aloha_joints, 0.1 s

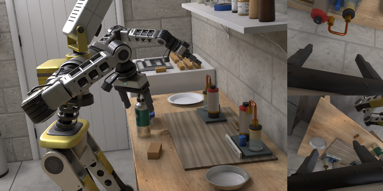R joints 97 90 -67 115 -67 100 -28, 338 -355 345, 17 28 -94, -87 50 0, 88. L joints -25 101 28 113 61 -53 -125, 514 433 314, 75 18 -64, -23 97 0, 110. Torso joints 386. Base. Camera 559 -1604 772, -15 94 -29, 99 14 -8
[-0.440, 1.764, 0.488, 1.972, 1.060, -0.929, -2.178, 1.00, 1.685, 1.566, -1.172, 2.011, -1.164, 1.737, -0.491, 0.80, 0.386, 0.000, 0.000, 0.000]

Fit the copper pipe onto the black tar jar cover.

done
